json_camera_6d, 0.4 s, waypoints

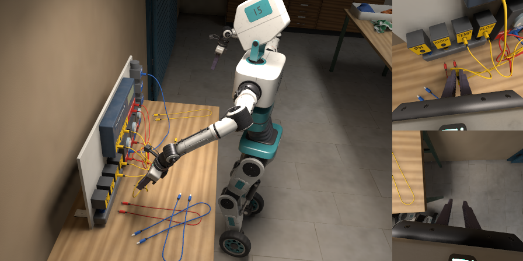R 117 -428 2416, -29 73 62, 26 -56 79, 32. L -241 240 1580, -56 59 59, 23 -57 79, 11. Base. Camera 1274, 6 -80 -59
{"right": {"position": [0.117, -0.428, 2.416], "rotation": [-0.920, -0.390, 0.024, 0.259, -0.562, 0.785], "gripper": 0.032}, "left": {"position": [-0.241, 0.240, 1.580], "rotation": [-0.797, -0.575, -0.184, 0.230, -0.571, 0.788], "gripper": 0.011}, "base": [0.000, 0.000, 0.000]}

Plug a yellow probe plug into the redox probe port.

{"right": {"position": [0.117, -0.428, 2.416], "rotation": [-0.920, -0.390, 0.024, 0.259, -0.562, 0.786], "gripper": 0.032}, "left": {"position": [-0.308, 0.244, 1.567], "rotation": [-0.815, -0.504, -0.287, 0.080, -0.589, 0.804], "gripper": 0.000}, "base": [0.000, 0.000, 0.000]}
